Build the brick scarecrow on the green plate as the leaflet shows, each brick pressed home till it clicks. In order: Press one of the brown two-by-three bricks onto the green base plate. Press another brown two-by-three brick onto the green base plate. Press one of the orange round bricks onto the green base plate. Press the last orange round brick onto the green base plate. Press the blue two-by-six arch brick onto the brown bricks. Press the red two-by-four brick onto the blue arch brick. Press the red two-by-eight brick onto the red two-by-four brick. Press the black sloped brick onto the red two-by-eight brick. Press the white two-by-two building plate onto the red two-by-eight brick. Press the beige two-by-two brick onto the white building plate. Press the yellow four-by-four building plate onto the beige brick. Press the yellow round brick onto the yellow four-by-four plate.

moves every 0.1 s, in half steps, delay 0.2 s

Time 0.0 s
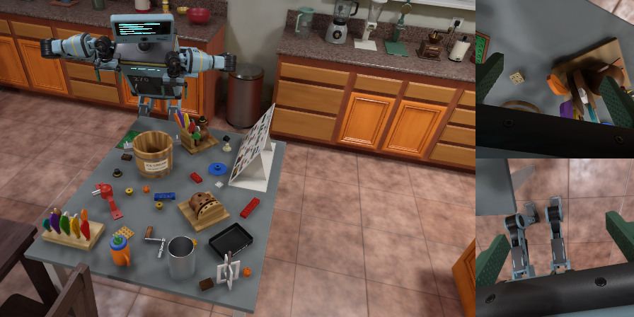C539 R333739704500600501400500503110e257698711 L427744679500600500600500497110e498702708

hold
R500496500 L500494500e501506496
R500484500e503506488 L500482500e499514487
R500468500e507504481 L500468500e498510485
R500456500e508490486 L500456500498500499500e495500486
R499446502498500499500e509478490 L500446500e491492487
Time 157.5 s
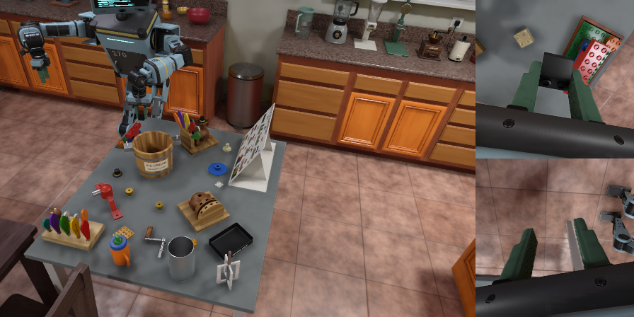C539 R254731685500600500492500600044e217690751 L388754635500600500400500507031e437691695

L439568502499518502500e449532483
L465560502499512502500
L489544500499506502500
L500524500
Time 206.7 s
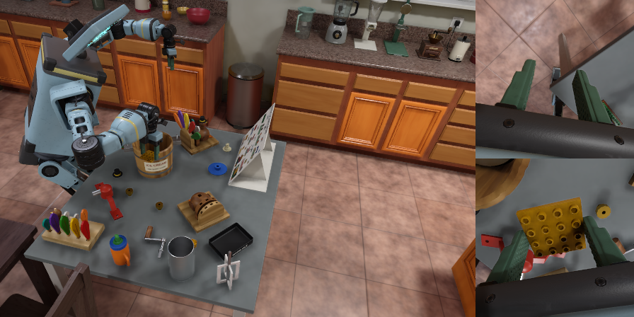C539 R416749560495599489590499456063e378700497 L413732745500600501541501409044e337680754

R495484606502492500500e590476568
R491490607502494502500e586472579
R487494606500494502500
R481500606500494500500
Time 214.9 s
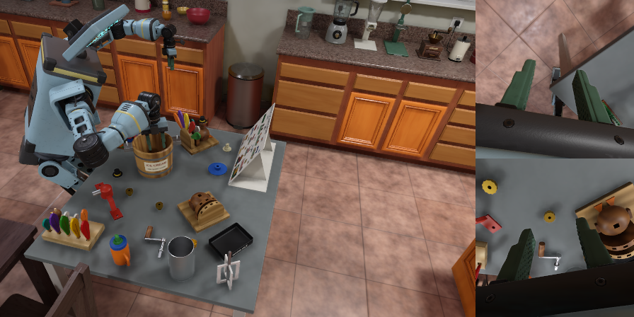C539 R427736552509599487594496533048e380699498 L413732745500600501541501409044e337680754

R554500408496484499500e474510490 Le500500502
R552504410497484496500e480504491
R554510410497484496500e485502492
R552520410496484499500e493502495
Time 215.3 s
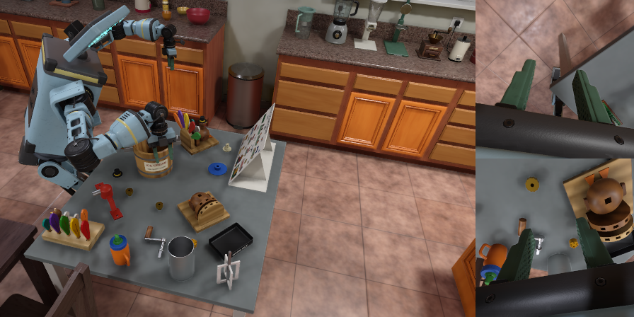C539 R438736532511598486590496544048e373702495 L413732745500600501541501409044e337681755

R552530412496484499500e500502498
R551538415496484499500e502500500
R549546417496484499500e506500501
R548554421495484497500e511498502
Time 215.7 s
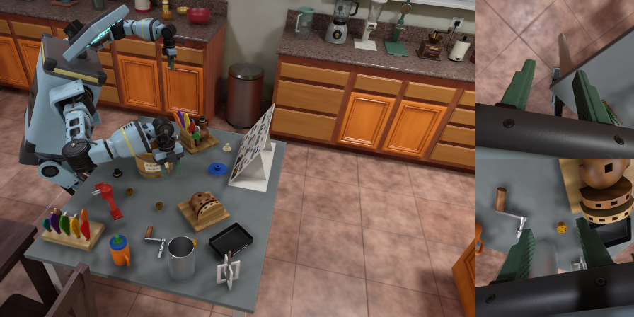C539 R450740512514598486584496554048e371702494 L413732745500600501541501409044e337680755

R547562427495484497500e517498505
R544568434496484499500e524498508
R540572437496484499500
R539576439495484497500
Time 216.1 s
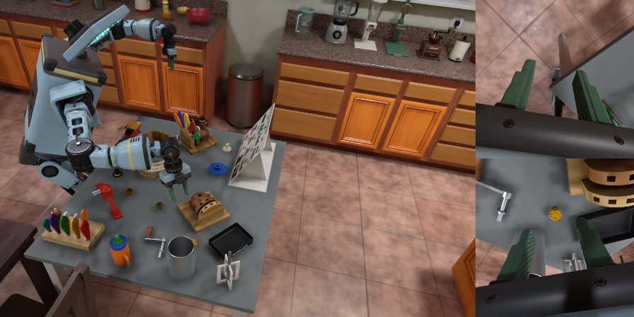C539 R459753495516598485577497564048e373702495 L413732745500600501541501409044e337680755

R539580441495484497500
R536582447496484499500
R531578456496486499500
R524564472496488499500
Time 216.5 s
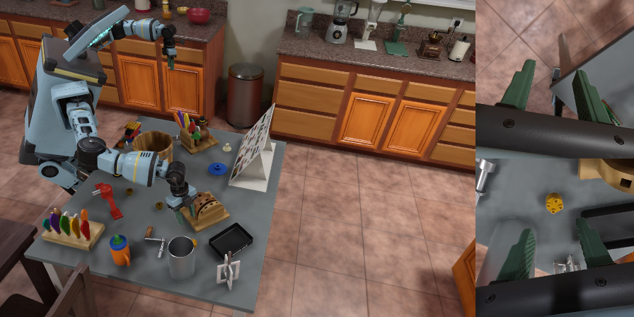C539 R467769481519597485569498572048e380702498 L413732745500600501541501409044e337681755

R514548488498492498500
R506528497498496498500e515498508
hold
hold
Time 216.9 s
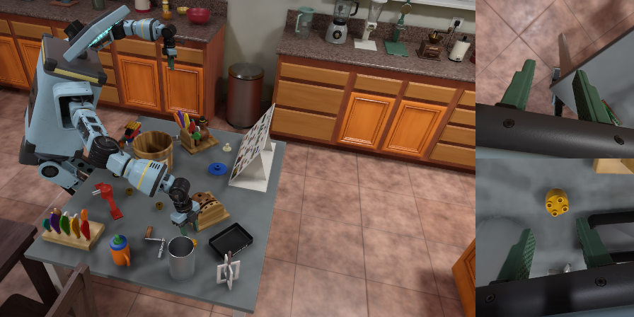C539 R471782475520597484564499577048e389704503 L413732745500600501541501409044e337681755

hold
hold
hold
R500500502
hold
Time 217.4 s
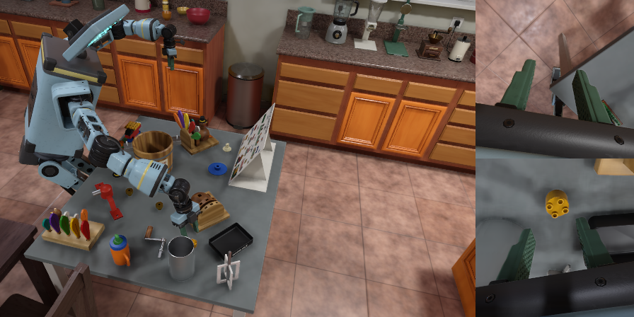C539 R471782475521596483564500577048e389703503 L413732745500600501541501409044e337680754

R502500502
hold
hold
hold
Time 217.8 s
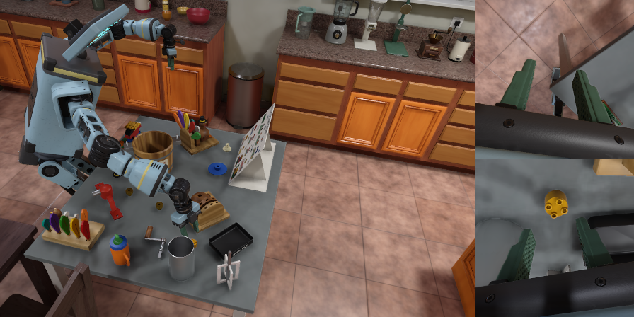C539 R471782476521596483564500577048e389703504 L413732745500600501541501409044e337680754

R504516501
R509534503500500502500
R511548502
R508554501
R504546499500502500500
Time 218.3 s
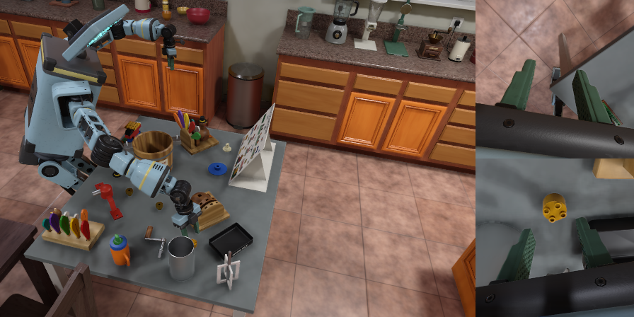C539 R472786476520597483564500577048e392704506 L413732745500600501541501409044e337680754

R500534500
R500518500
hold
hold
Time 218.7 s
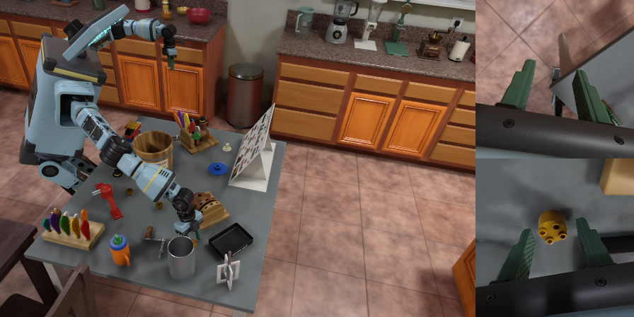C539 R473796476520597483565500576048e398709510 L413732745500600501541501409044e337680754

R500500502500500500460
R500500500500500500460
R500500500500500500460
R500500500500500500468
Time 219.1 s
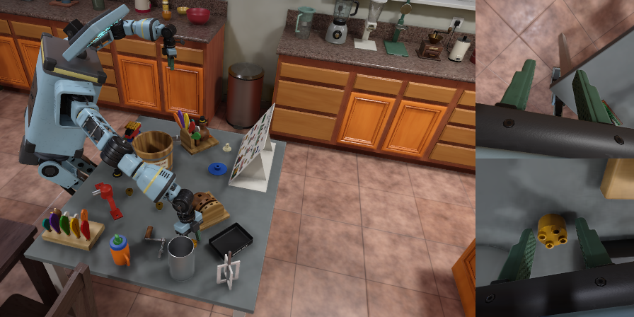C539 R473797476520597483565500576039e398709511 L413732745500600501541501409044e337680754

hold
hold
R498480500
R497456505500504500500
R487434520502510502500
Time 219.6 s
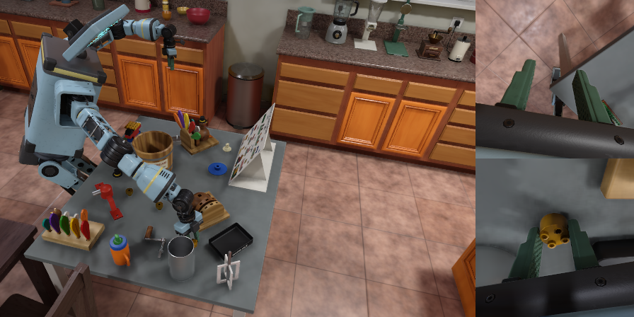C539 R473797476520597483565500576031e398709511 L413732745500600501541501409044e337680754

R476422538502516502500
R470416550502518502500
R469416556502518502500
R467418558502520502500
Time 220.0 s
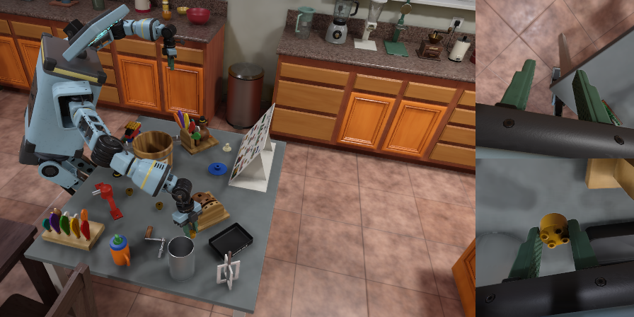C539 R471784481518597483569500572031e389703503 L413732745500600501541501409044e337680754

R463420561502520502500
R462424565502518502500e467504487
R459428570502518502500e476508492
R457434574503520504500e485504496
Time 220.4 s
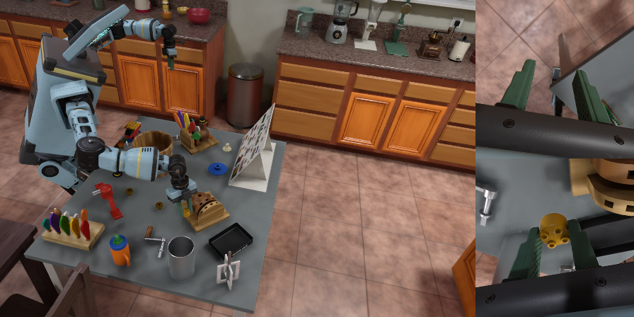C539 R463765493515597482579499561031e378701497 L413732745500600501541501409044e337680754

R454440578503520504500e491502497
R453452585502520502500
R450462589502520502500
R446472592503520504500
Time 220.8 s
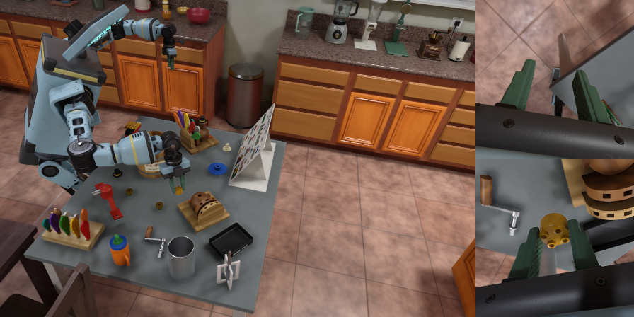C539 R454750509512597481587499550031e374703495 L413731745500600501541501409044e337680754

R445482594503520504500
R445490596503520504500
R445496598501518504500
R445500598501518504500
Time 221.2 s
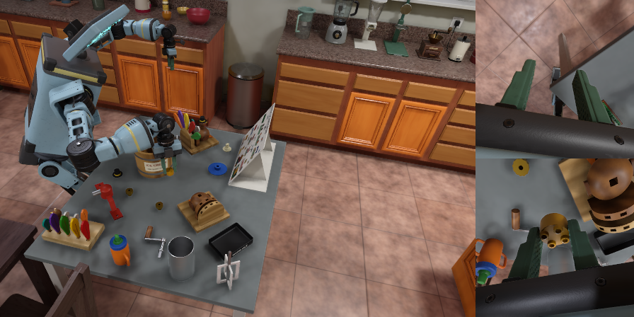C539 R442743528509598480593499536031e374702496 L413732745500600501541501409044e337680754

R445502598503518504500
R445502596503518504500
R443504597501518504500
R443504599501518504500e565480540
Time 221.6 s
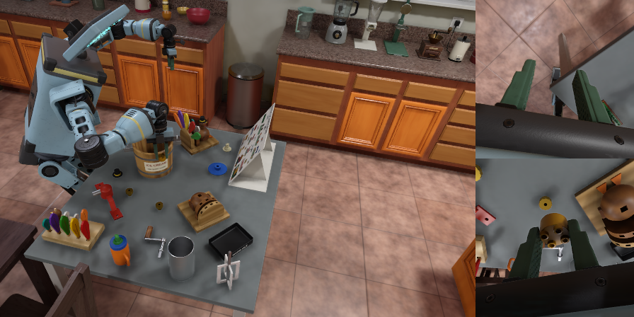C539 R430742548505598479598500522031e381700499 L413732745500600501541501409044e337680754

R445502598502518502500e569474547
R445502598502518502500e572472557
R443504599501518504500e578470570
R443502599501518504500
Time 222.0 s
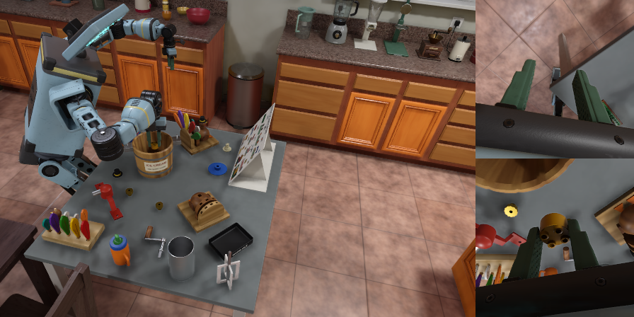C539 R418742569502598478600500508031e394696507 L413731745500600501541501409044e337680754

R443502597500518502500
R443504597500518502500
R443506597501518504500
R443510597499518504500e554478621
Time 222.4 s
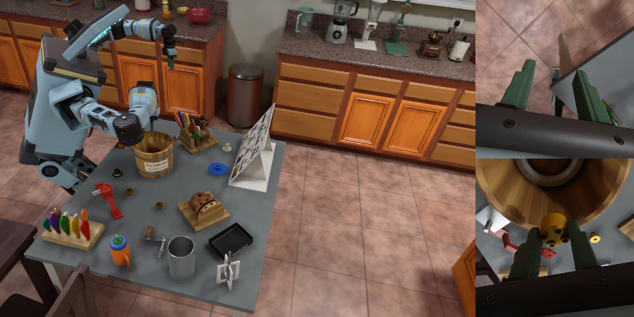C539 R406742589499597478600500494031e410690524 L413732745500600501541501409044e337680754

R441514597499518504500e545480624
R443516597498518502500e535486626
R445522596500518502500
R445528594500520502500
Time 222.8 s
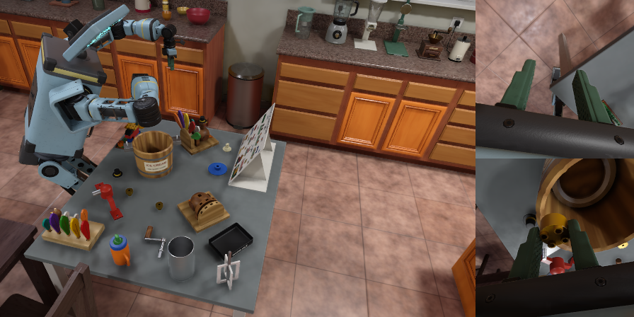C539 R394744610495597477598501481031e422685550 L413732745500600501541501409044e337680754

R446532592498520502500
R446540590498518502500
R447546586498518502500e490522609
R455552574498518502500
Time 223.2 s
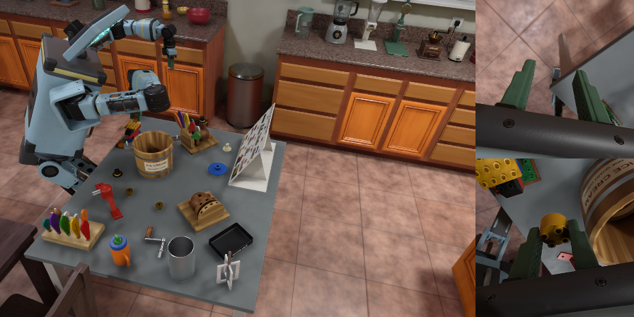C539 R382750630491597476594500467031e426686577 L413732745500600501541501409044e337680754

R465556558498518500500
R479552534500512500500
R494542513
R500524500
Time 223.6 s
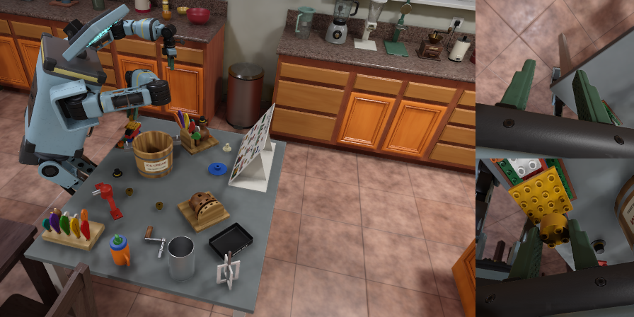C539 R373760645487596475589500454031e424692597 L413732745500600501541501409044e337680754

R500510500
hold
hold
R500504498500502502500
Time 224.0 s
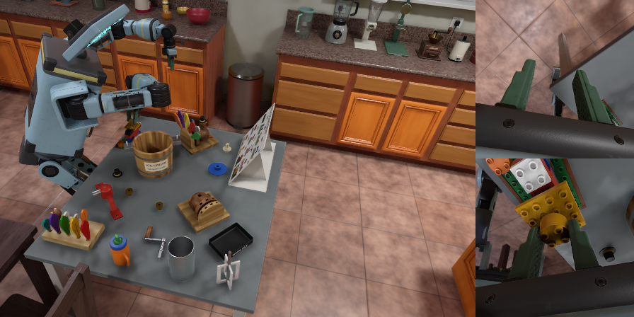C539 R372766647487596476588500453031e423696599 L413732745500600501541501409044e337680754

R500510498
R500512498
R502508500
R500508500
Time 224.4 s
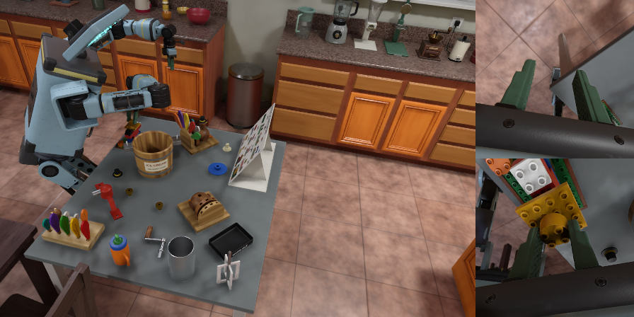C539 R372767647486596476588501452031e423697599 L413732745500600501541501409044e337680754

R500510500
hold
hold
hold
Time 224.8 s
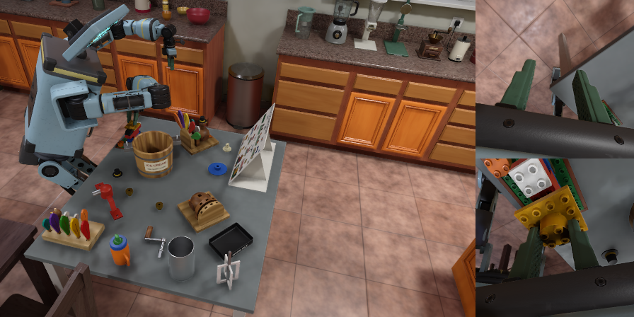C539 R372769647486596476588501452031e423698599 L413732745500600501541501409044e337680754

R500508500
R500514500
R500518498502500500500
R498522498
hold
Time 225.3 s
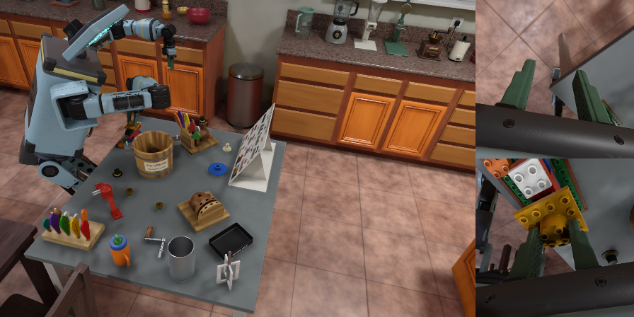C539 R372769647486596476588501452031e423698599 L413732744500600501541501409044e337680754

R498520498500500500500
R500512500
R500506500
R500500500
R500496500
hold
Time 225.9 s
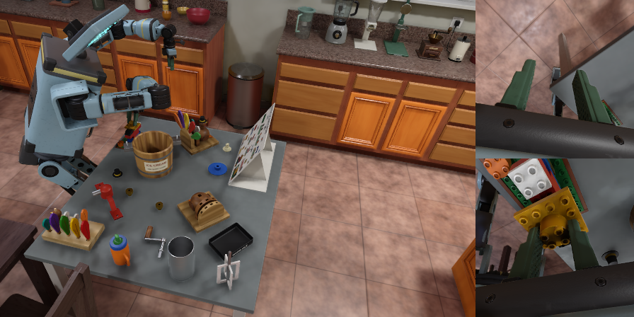C539 R372770647486596477588501452031e423698599 L413732745500600501541501409044e337680754

hold
hold
hold
hold
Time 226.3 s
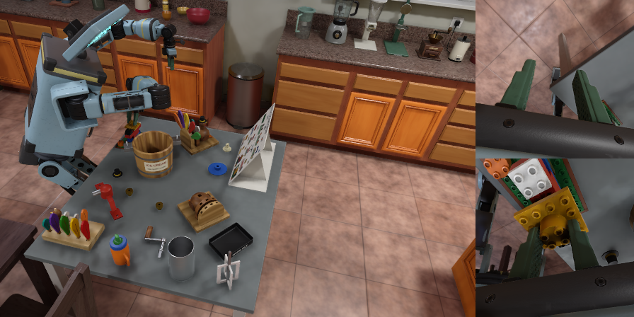C539 R372769647486596477588501452031e423698599 L413732745500600501541501409044e337680754

R500502500498500500513
hold
hold
hold
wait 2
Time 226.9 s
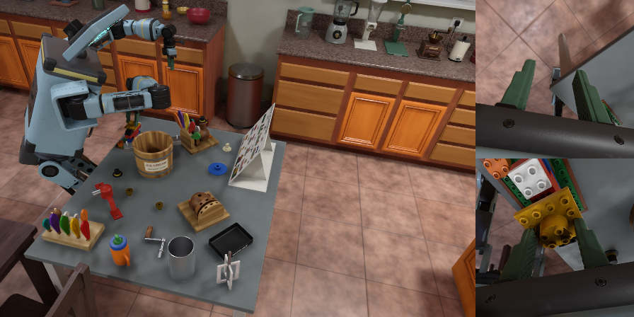C539 R372769647486596476588501452044e423698599 L413732745500600501541501409044e337680754

R500482500500500500540
R498462502500500500540e501472496
R496438503500500500537e499458496
R490422504e497450496
R483416505
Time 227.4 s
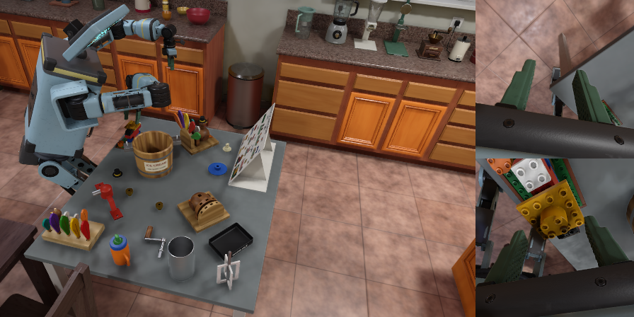C539 R372764647486596476588501452073e423695599 L413732745500600501541501409044e337680754

R477418506
R479436506
R483456505
R490478504
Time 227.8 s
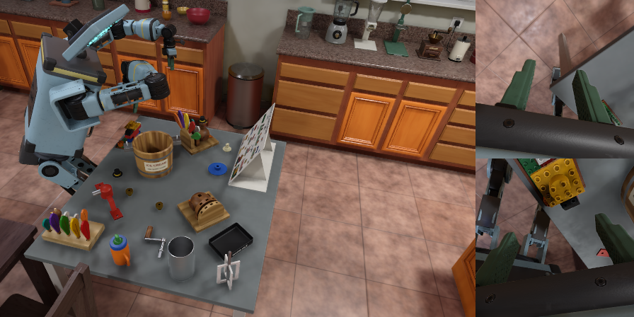C539 R368746648486596476588501452088e422685599 L413732745500600501541501409044e337680754

hold
R500500500
hold
hold
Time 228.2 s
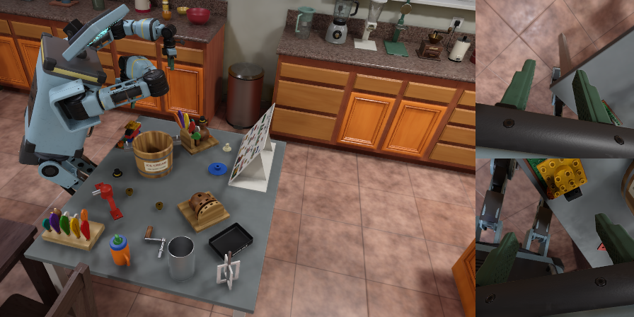C539 R366742649486596476588500452088e421682601 L413732745500600501541501409044e337680754

hold
hold
hold
hold
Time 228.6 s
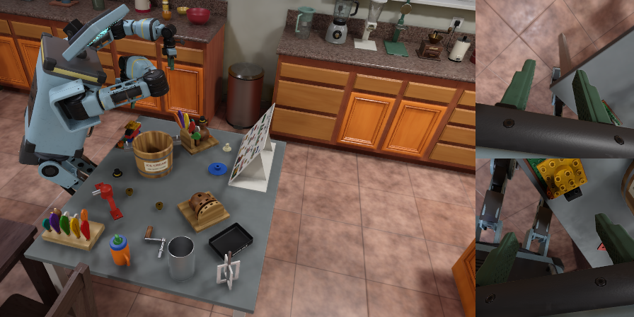C539 R366742648486596476588501452088e421682601 L413732745500600501541501409044e337680754

hold
hold
hold
hold
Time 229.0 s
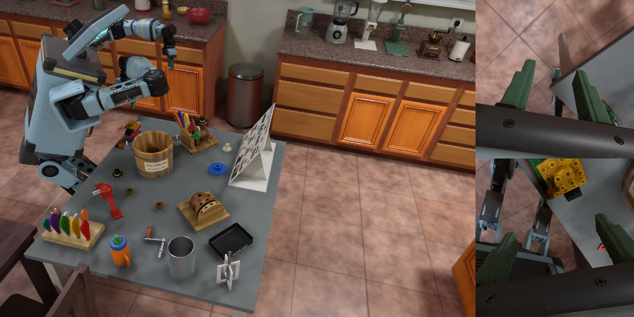C539 R366742648486596476588501452088e421682601 L413732745500600501541501409044e337680754

done
